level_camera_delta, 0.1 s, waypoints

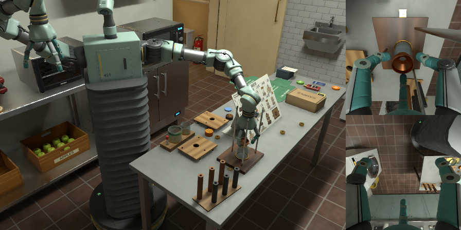R -478 395 1072, 0 100 0, 96 0 28, 142, tips 0 -82 147, 71 41 147, -71 41 147. L 361 878 1228, 0 100 1, 98 0 -22, 63, tips 0 40 146, 34 -20 146, -34 -20 147. Base. Camera 1001, 0 51 86, 100 1 0

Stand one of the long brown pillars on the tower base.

R499500500500500500500 L500450500500500500501t500500500i500500500m500500500 B500500500
